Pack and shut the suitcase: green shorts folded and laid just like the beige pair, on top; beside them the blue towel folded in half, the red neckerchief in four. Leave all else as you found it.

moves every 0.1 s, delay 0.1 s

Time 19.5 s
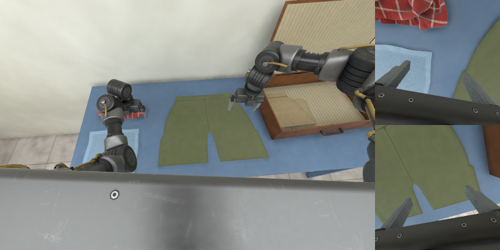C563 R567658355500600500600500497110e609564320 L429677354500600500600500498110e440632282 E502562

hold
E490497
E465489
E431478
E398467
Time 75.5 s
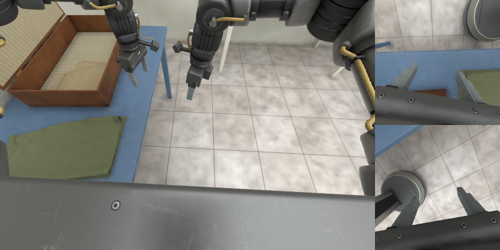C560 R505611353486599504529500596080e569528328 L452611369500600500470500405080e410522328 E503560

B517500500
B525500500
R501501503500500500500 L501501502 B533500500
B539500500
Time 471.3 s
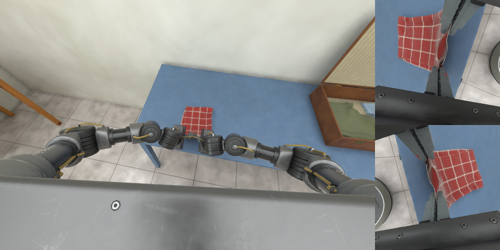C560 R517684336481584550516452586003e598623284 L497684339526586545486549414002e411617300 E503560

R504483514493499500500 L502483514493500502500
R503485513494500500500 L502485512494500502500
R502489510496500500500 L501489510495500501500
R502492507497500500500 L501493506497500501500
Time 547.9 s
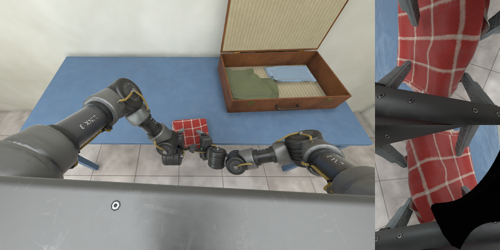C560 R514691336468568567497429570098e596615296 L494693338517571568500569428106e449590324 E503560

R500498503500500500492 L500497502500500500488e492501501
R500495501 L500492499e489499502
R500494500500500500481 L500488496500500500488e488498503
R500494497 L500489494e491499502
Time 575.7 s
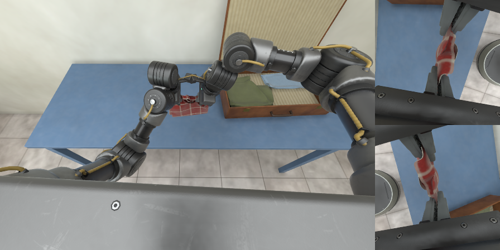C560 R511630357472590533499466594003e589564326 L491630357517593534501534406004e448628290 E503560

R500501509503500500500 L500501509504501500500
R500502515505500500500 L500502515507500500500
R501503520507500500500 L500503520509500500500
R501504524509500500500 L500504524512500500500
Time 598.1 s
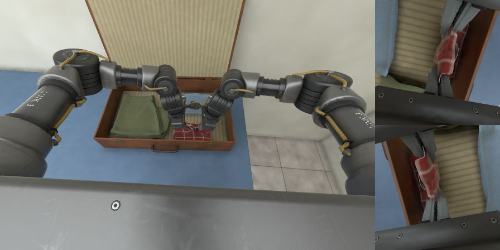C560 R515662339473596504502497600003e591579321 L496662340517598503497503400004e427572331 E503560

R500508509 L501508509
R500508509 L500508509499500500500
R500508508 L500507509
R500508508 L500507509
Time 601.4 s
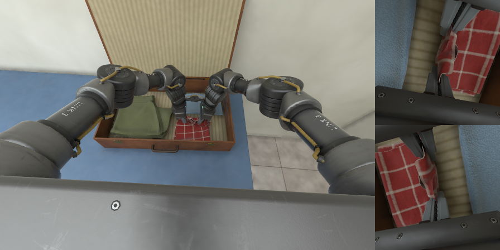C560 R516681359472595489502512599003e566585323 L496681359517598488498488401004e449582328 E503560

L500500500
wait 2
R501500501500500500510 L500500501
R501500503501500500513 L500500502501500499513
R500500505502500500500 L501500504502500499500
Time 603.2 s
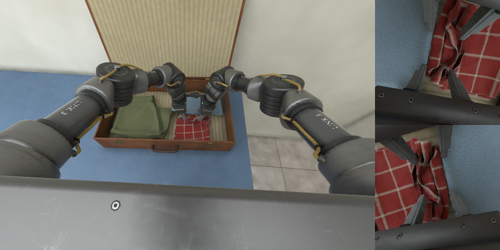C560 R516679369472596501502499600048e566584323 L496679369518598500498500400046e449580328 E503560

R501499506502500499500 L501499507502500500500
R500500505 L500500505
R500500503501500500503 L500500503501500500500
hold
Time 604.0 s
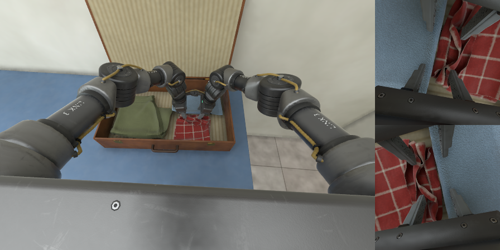C560 R516679371473596504502497600051e565583323 L496679372518598503498503400050e450580328 E503560

hold
R500498502500501500497 L500499503500500500497
R500497504 L500498505500501500494
R500496506500500501500 L501496506501501500500
R500495506501500501490 L500494506501500500497
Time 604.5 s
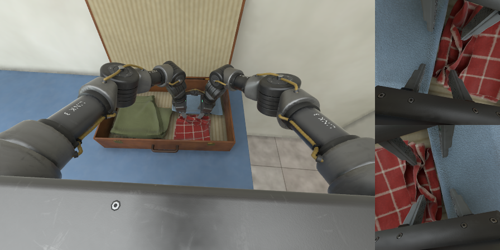C560 R516679372473596504503497600051e564583323 L497679373518598503498503400044e451580328 E503560

R500492504 L500492504501500500500
R500489501502500500496 L500491501501500500496
R501488499 L500489499502500500500
R501487498502500500497 L499487498502500499497
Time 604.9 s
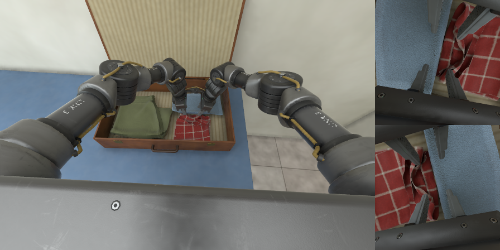C560 R516676374472596506503495600037e566581324 L497676374517598504497505400037e451578329 E503560

R500486497 L500485497502500499500e484487507
R499485495502500500497e515489504 L499485496502500500497
R500485494e515489503 L500485494
R500486493 L500486493501500500500
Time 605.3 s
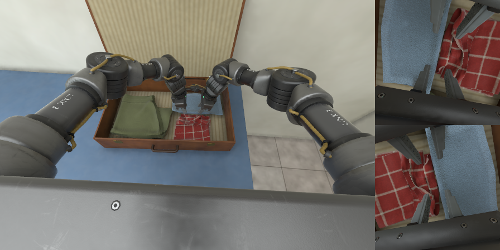C560 R516669372472596508503492600031e574577325 L496670373518598508497508400031e443573331 E503560

R500489494501500500500 L500489494
R499491496 L499491496
R500496497 L499495497500500500500
hold
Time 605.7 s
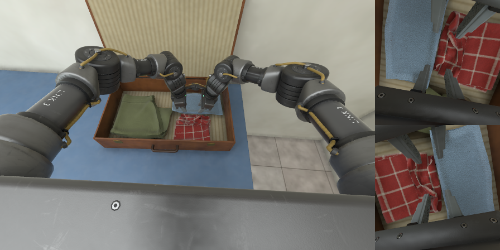C560 R516665370472596510503491600031e577576325 L496665371518598508497509400031e440571332 E503560

hold
hold
R501500497500500499497 L500501497500500500497
R502500493500500498500 L499501493
R502501489499500497500 L498501489500500501495
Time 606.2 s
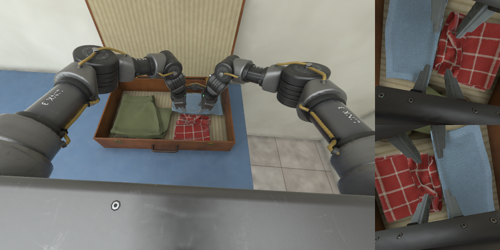C560 R516665370473596509503491600031e577575325 L496665370518598508497509400029e439570332 E503560

R503502486499500497489 L498501486499500501491
R503503483499500496500 L498503483499500501500
R505505482499500495495 L497505481499500501495
R504506481499500495500 L497506481
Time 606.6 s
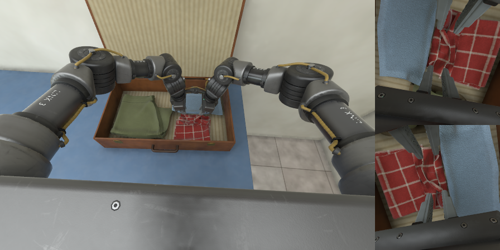C560 R517666364477597509503492600020e579576325 L496666365517598508497508400019e436571332 E503560

R503507481499500495495 L497507482500500502496
R502507483499500495500 L497507483
R501507484499500496500 L498508483499500501500
R501509483499500497500 L498510483
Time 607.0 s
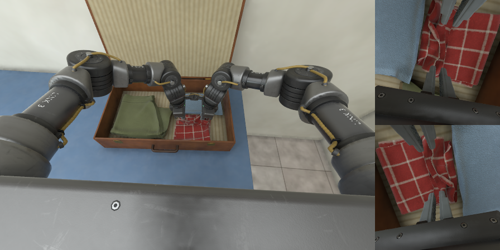C560 R519669356485599507502493600009e579578324 L494669357515599507497508400010e433574331 E503560

R500511483500500499497 L499511483499500500496
R500514483 L499513484
R500515486500500500495 L500515486500500500495
R499516489 L500516489
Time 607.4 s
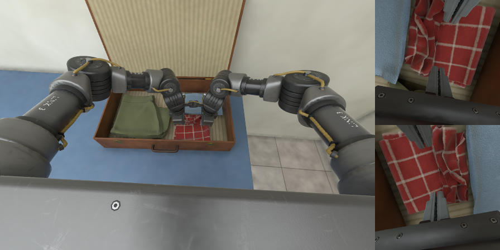C560 R519674350486599507502493600000e580582323 L494674350515599506497507400000e431578330 E503560

R499516493 L500517493
R500516497 L500516498
R500515500 L500514501
R500511502 L500511501
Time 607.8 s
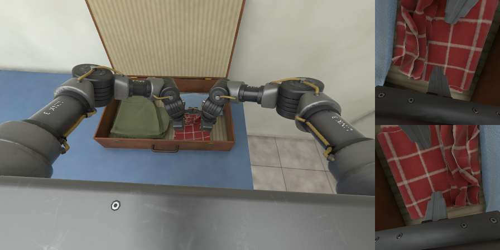C560 R519680347487599507502493600000e579586321 L494680348515599506497507400000e432583328 E503560

R500508501 L500508501
R500504501 L500504500
hold
L500500500
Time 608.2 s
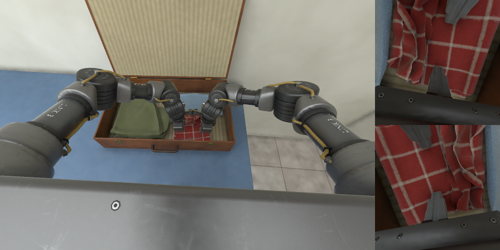C560 R519683348486599507502493600000e578587320 L494683348515599506497507400000e433584328 E503560

Le502498501
hold
hold
R501500501 L500500501
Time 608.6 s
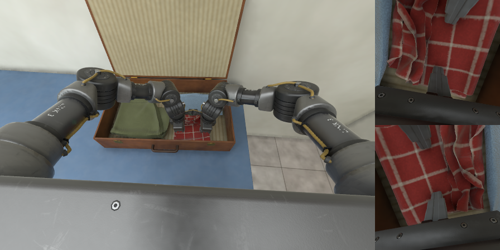C560 R519683348486599507502493600000e578587320 L494684348514599506497507400000e433584328 E503560

R500500502 L500500502
R500500505 L500500505
R500500506 L500499506
R501500508 L500499508
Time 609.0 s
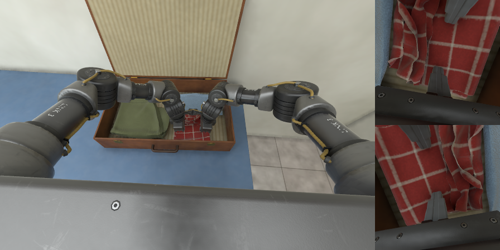C560 R519683349487599507502493600000e578587321 L494684350515599506497507400000e434584328 E503560

R500500508 L501500509
R500500509 L501500509
R500500509 L500499509501499501500
R500500509 L500499509
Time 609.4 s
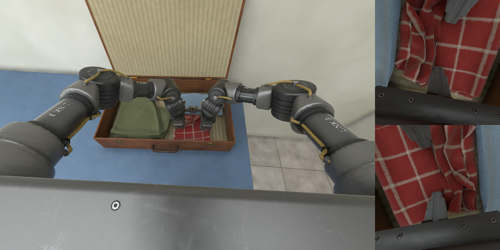C560 R519684352486599507502493600000e576587321 L494684353515599506497507400000e435583328 E503560

R500500509 L500500509
R501500509 L500500509
R501500509 L500500510
R500500509 L501500510
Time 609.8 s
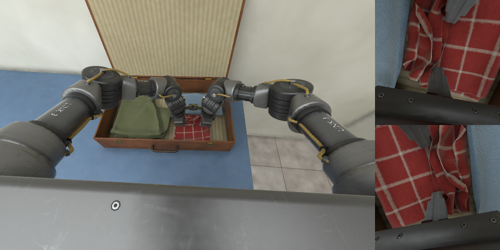C560 R519684356486599507502493600000e574586322 L494683356514599507498507400000e437583328 E503560

R500499509 L501500509
R500499510 L500499509
R500499509500501500500 L500499509
R500500509 L500499509
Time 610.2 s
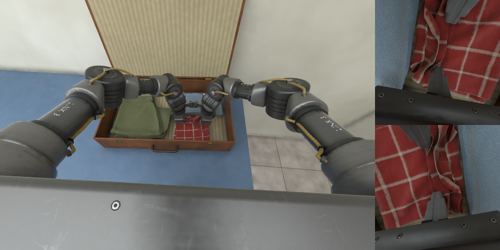C560 R519683360486599507502493600000e570586322 L494683361514599507498508400000e440583328 E503560

R500500509 L500500509
R501500509 L500500508
R501499507 L501500507
R500499505 L500500505
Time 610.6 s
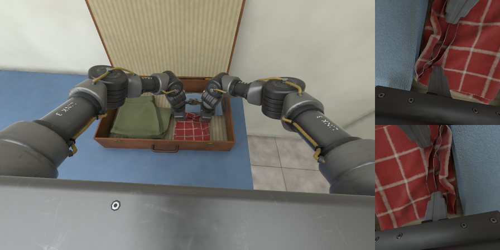C560 R519683364486599507503493600000e568585322 L494683364514599507498507400000e443582328 E503560

R500499504 L500500504
R500500502 L500500502
hold
hold
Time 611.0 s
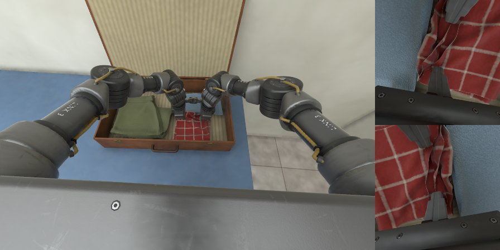C560 R519683365486599507503493600000e567585322 L494683366514599507498508400000e444582328 E503560

hold
R501499501 L500498500
R500497502 L500497501
R500495503 L500495503499500499500
R500495504501499500500 L500494503
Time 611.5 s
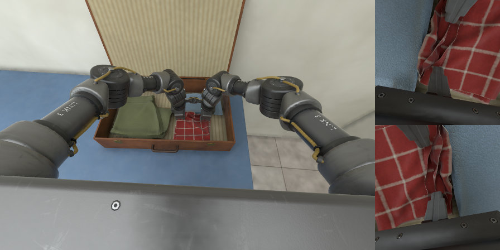C560 R520683365486599507503493600000e567585322 L494683366514599507498508400000e443582328 E503560

R500496506 L500494504
R500497508 L501495505
R500498510 L501496506500501500500
R500498511 L500497506
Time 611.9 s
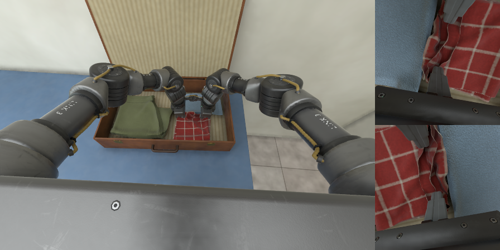C560 R520681368486599508502493600000e565583323 L494680368515599506498507400000e444580329 E503560

R500498510 L500497507
R500497510 L500496507
R500495510 L500495508
R500494510 L500495509
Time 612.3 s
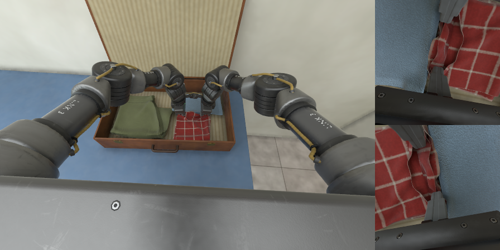C560 R519680373486599508502493600000e560582323 L495679371515599506497507400000e446579329 E503560

R501493507 L500495508
R500493505 L501494505
R501492503 L500493503
R500492501 L500493501
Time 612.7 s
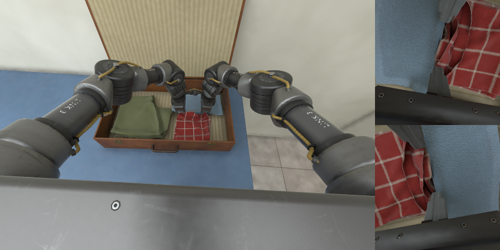C560 R520678375486599508502492600000e558581324 L494677373515599506497507400000e448578329 E503560

R501492500 L500493500
R500491499 L500492500
R500491499 L500491500
R499491499 L500491499
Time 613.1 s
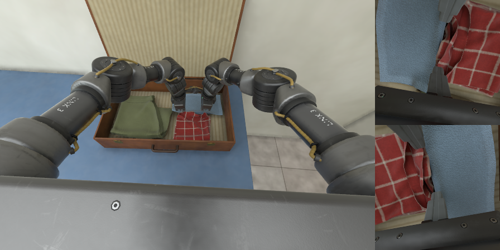C560 R520674376486599508502492600000e560579324 L495674374515599506497507400000e447576330 E503560

R500491498e507491503 L500492499
R500490497 L500491499
R500490497 L499490499e497491504
R500490496 L500490498e495489503
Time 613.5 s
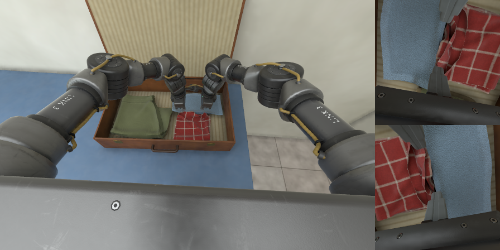C560 R520670375486599508502492600000e563576326 L495670373515599506497507400000e445574331 E503560

R500489495 L500490498
R500489495 L500489498
R499489495 L500489498
R500491495 L500491497
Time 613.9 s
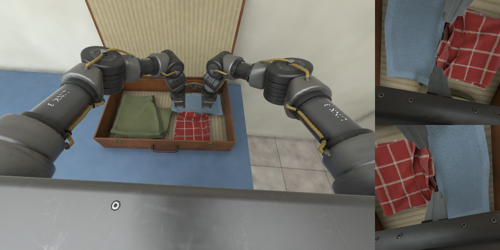C560 R519666373486599508502492600000e567573326 L494666373515599506497507400000e443570332 E503560

R500493495 L500493498
R500495497 L500495499
R500497498
hold
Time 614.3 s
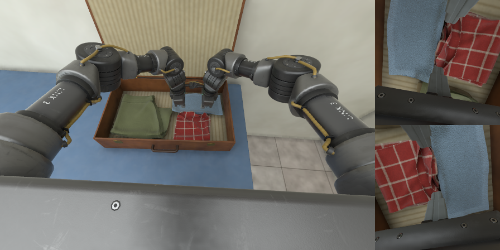C560 R519663371486599508502492600000e569572327 L494663372515599506497507400000e441569333 E503560

hold
hold
R500500499499498500500 L498498499
R500500498499496500510 L495496499
R499499497500492499507 L492494500501500500500
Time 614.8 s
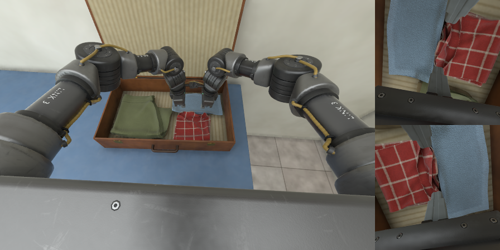C560 R519663371486599507501493600000e569572327 L494663372515599506497507400000e441568333 E503560

R499499496500489499509 L490493499
R498499495499487498500 L488491499501499500500
R499499494499486498508 L487489498502500500500
R498499494499485498500 L486489498502500500500
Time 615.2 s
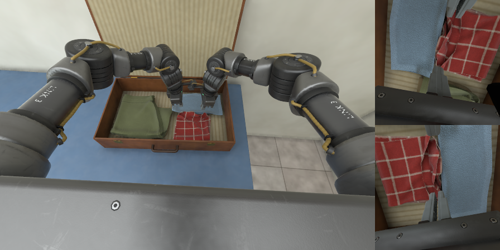C560 R519663370487599505487494599008e568570327 L491660372515599507498508400000e436566333 E503560

R499499494499484498504 L486489498502500500500
R498500494498484498500 L487489499
R499500494498484498504 L487489499501500500500
R498500494499484498500 L488489498501500500500
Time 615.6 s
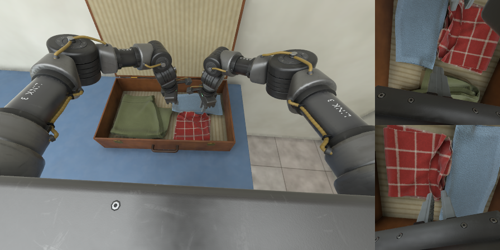C560 R519663367490599499463497593020e564568328 L484655371514598510498511401000e426563333 E503560

R499499494499485498504 L488489498502500501500
R499500494499485498500 L489489498
R499500494499485498504 L490489497501500500500
R499500494500484498500 L490489497502500500500
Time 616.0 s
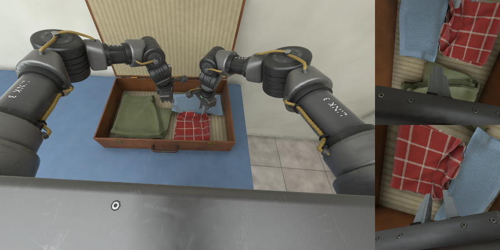C560 R518663365493600496443499582028e561567328 L480650370514598513498513401000e420560333 E503560

R499500494501485499500 L490489497
R498501494501485499500 L490489498502500500500
R498502494501484499505 L491489497
R497502493501484500500 L492489497502500500500
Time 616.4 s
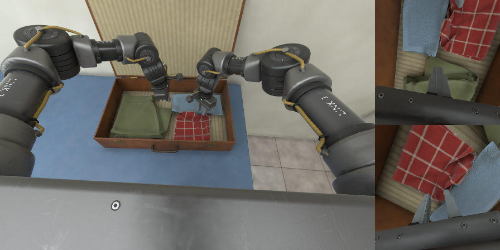C560 R518663362496600496427500568033e560566328 L476646369514598515498516401000e414557332 E503560

R497503493501484500503 L492488497
R498504493501485500500 L492488497502500500500
R498505493501485499503e497497500 L492489497
R498506493501485499500e496496500 L492489496502500500500
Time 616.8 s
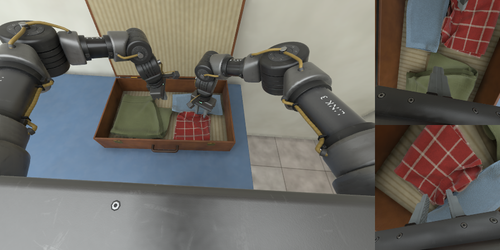C560 R517664359497600497413499550039e560565328 L472641368514597518498519402000e410554331 E503560

R497506493501484500503 L492489497
R497506495501484500500 L493489497502500500500
R498507495502485499503 L493489497502500500500
R498508496502485499500 L494489497
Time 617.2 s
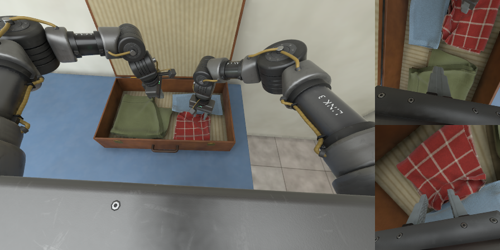C560 R516667357498600497404499529045e558564328 L469637366514597521498521402000e405552330 E503560

R499509496501485500503 L493489497502500500500e490490497
R498509498501485500500 L493490497
R498510499501486500500 L493490497502500500500
R498514499501491500500 L494491497
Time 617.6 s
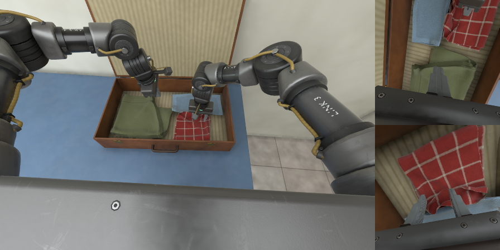C560 R515670356499600499401499511048e557565328 L466633365514596523498523403000e403549329 E503560

R499518500 L494491497501500500500
R500521500 L495492498501500500500
R499520501500500500500 L496493498
R499517500 L497495498
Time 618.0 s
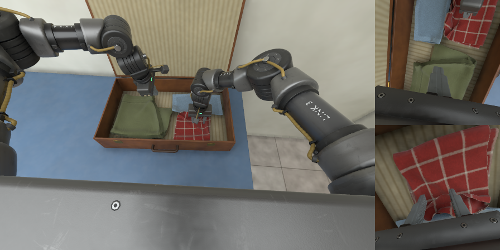C560 R515678356499600500400499503048e553572326 L464629364514596525498525403000e399546327 E503560

R500511500 L498497498
R500506500
L500499500
R500500500
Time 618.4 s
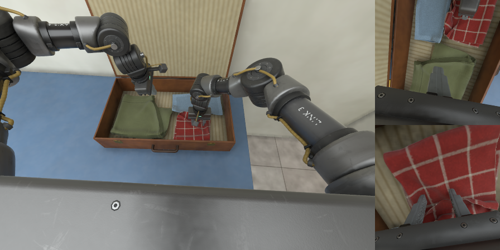C560 R514682356499600500400499503048e552574325 L463628364514596525498525403000e398546327 E503560

hold
hold
Re504510498
Re507517496
Re507520495
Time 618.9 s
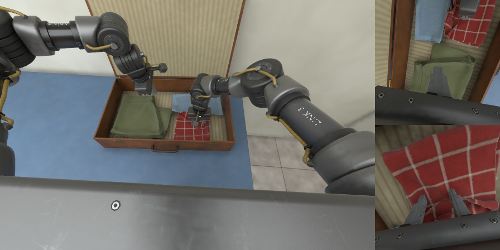C560 R514682356499600500400499502048e553576325 L463628364514596525498525403000e398546327 E503560

Re506520494
Re506521493
R500500500e504519493
Re502518493
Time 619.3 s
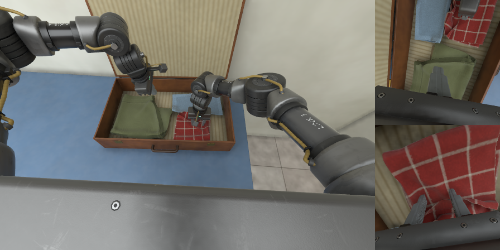C560 R514683356499600500400499503048e555584322 L463628364514596525498525403000e398546327 E503560

Re501517492
Re501517492
Re500517492
Re500517491
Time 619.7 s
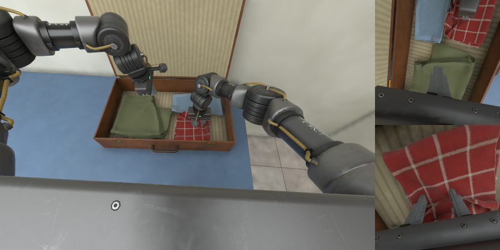C560 R514682356499600500400499503048e556593318 L463628364514596525498525403000e398546327 E503560

Re500516491
Re499516491
Re498516490
Re498515490
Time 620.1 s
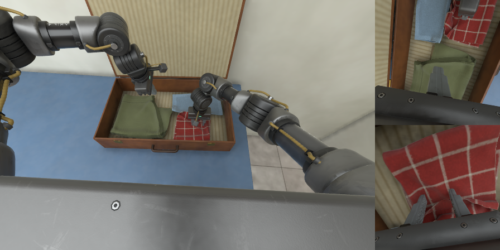C560 R514682356499600500400499503048e556597315 L463628364514596525498525403000e398546327 E503560

Re498515489
Re497516488
Re496517487
Re496517487
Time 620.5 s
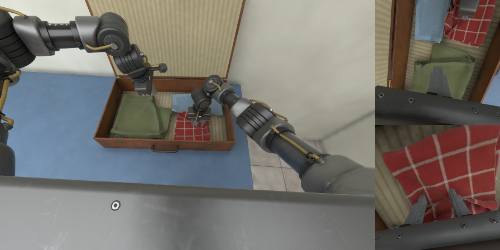C560 R514683356499600499400499503048e555605310 L463628364514596525498525403000e398546327 E503560

Re495517486
Re494517485
Re493517483
Re492518482
